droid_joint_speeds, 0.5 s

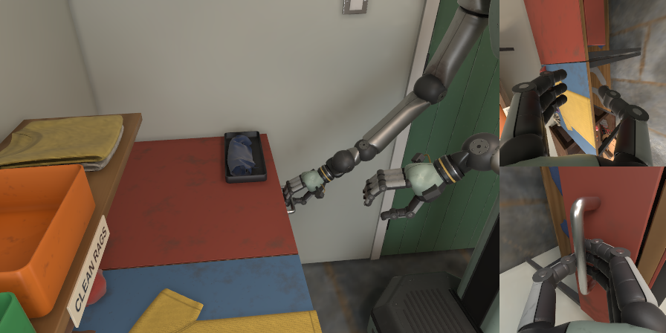R joints 7 11 -28 57 13 -12 25, 609 -217 710, 79 -1 -62, 62 0 79, 0, tips 0 -8 143, 23 1 143, 0 6 144, -23 2 143. L joints 22 59 -73 129 14 -55 55, 472 156 972, 71 -21 -67, -64 20 -74, 49, tips 0 34 145, 23 -33 147, 0 -33 147, -23 -33 147. Torso joints 884. Base. Camera 814 790 1511, -6 -84 -54, -100 9 -3

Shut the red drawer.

[0.07, -0.03, 0.01, -0.09, -0.02, 0.02, 0.00, 1.00, 0.000, 0.000, 0.000, 0.000, 0.000, 0.000, 0.000, 0.000, 0.000, 0.000, 0.000, 0.000, 0.00, 0.00, 0.00, 0.00, 0.00, 0.00, 0.00, 0.61, 0.000, 0.000, 0.000, 0.000, 0.000, 0.000, 0.000, 0.000, 0.000, 0.000, 0.000, 0.000, 0.000, 0.000, 0.000, 0.000]
